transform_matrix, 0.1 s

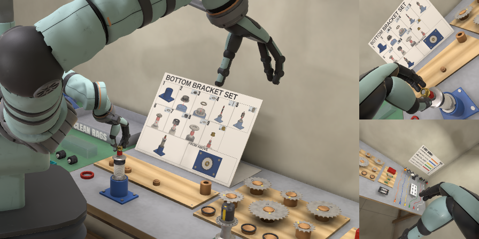R 330 -430 588, 0 0 -100, 100 0 0, 81, tips 13 -10 103, 18 89 104, 3 90 105. L 365 310 164, 0 -2 -100, -83 -56 1, 21, tips 13 -22 104, 20 -56 105, 5 -56 105. Base. Camera -165 -1240 858, 40 85 -35, 91 -41 5
right matrix: 0.000 1.000 0.001 0.330 1.000 0.000 0.000 -0.430 0.000 0.001 -1.000 0.588; gripper: 0.081; thumb: 0.013 -0.010 0.103; index: 0.018 0.089 0.104; middle: 0.003 0.090 0.105
left matrix: 0.561 -0.828 0.004 0.365 -0.828 -0.561 -0.020 0.310 0.018 0.008 -1.000 0.164; gripper: 0.021; thumb: 0.013 -0.022 0.104; index: 0.020 -0.056 0.105; middle: 0.005 -0.056 0.105
base: 0.000 0.000 0.000

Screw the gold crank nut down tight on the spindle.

right matrix: 0.000 1.000 0.000 0.331 1.000 0.000 0.002 -0.430 0.002 0.000 -1.000 0.587
left matrix: 0.752 -0.660 0.002 0.366 -0.660 -0.752 0.003 0.308 0.000 -0.003 -1.000 0.164; index: 0.020 -0.055 0.105
